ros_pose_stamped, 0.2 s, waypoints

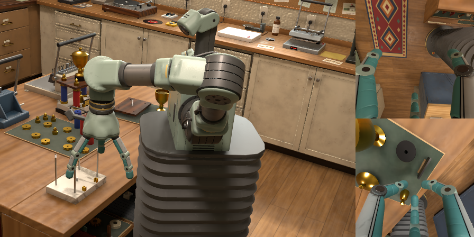R -79 -796 109, 1 1 -100, -85 53 0, 34, tips 0 -25 147, 21 13 147, -22 12 147. L 326 363 416, 0 0 -100, 0 -100 0, 142, tips 0 82 147, 71 -41 147, -71 -41 147. Base. Camera 314 1382 1019, -15 -90 -41, -99 12 9
right_pose: {position: {x: -0.0786, y: -0.7957, z: 0.1088}, orientation: {x: -0.486, y: 0.874, z: 0.003, w: 0.005}}
right_gripper: {position: 0.0338}
right_thumb: {thumb_x: 0.0000, thumb_y: -0.0251, thumb_z: 0.1467}
right_index: {index_x: 0.0211, index_y: 0.0126, index_z: 0.1467}
right_middle: {middle_x: -0.0217, middle_y: 0.0124, middle_z: 0.1467}
left_pose: {position: {x: 0.3258, y: 0.3626, z: 0.4158}, orientation: {x: 1.000, y: 0.000, z: -0.001, w: 0.000}}
left_gripper: {position: 0.1421}
left_thumb: {thumb_x: 0.0000, thumb_y: 0.0820, thumb_z: 0.1466}
left_index: {index_x: 0.0711, index_y: -0.0410, index_z: 0.1465}
left_middle: {middle_x: -0.0711, middle_y: -0.0410, middle_z: 0.1465}
base: {forward: 0.0000, left: 0.0000, turn_left: 0.000}

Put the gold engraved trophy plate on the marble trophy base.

right_pose: {position: {x: -0.1074, y: -0.8213, z: 0.0878}, orientation: {x: -0.503, y: 0.864, z: 0.000, w: 0.000}}
right_thumb: {thumb_x: 0.0000, thumb_y: -0.0254, thumb_z: 0.1470}
right_index: {index_x: 0.0213, index_y: 0.0129, index_z: 0.1468}
right_middle: {middle_x: -0.0212, middle_y: 0.0128, middle_z: 0.1468}
left_pose: {position: {x: 0.3261, y: 0.3622, z: 0.4160}, orientation: {x: 1.000, y: 0.000, z: 0.000, w: 0.001}}
base: {forward: -0.0001, left: -0.0001, turn_left: 0.000}
